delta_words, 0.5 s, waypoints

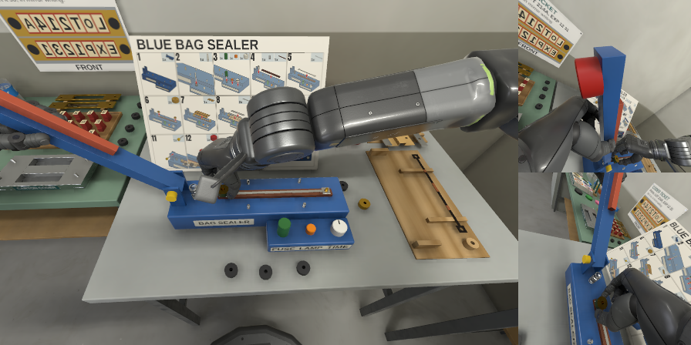R -65 359 255, 0 100 0, -79 0 62, 11, tips 15 28 124, 15 65 126, 7 44 74, -10 41 66, -21 39 59. L -291 203 246, 98 17 4, 4 0 -100, 16, tips 15 -25 124, 15 -66 126, 6 -45 62, -10 -43 55, -22 -41 51. Base. Head -4 40. Camera 446, 1 77 64, 100 -1 0

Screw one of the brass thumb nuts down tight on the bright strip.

R down 1 cw 51 close 11t502515496i503482494m500500497r500500497l500500497 L right 0 close 15t503485496i502516496m500500500r500500500l500500500 B500500500
